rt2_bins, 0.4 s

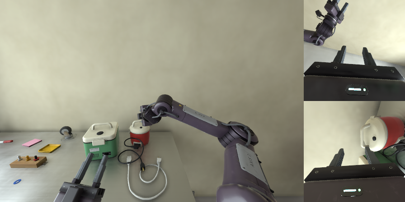R 590 -455 262, 83 -39 -39, -35 16 -92, 60. L 458 -143 236, 47 -67 57, 82 57 0, 46. Camera 120 -69 512, 68 -69 -24, -71 -70 0

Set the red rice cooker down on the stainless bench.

1 128 128 128 128 128 128 117 128 128 128 128 128 128 148
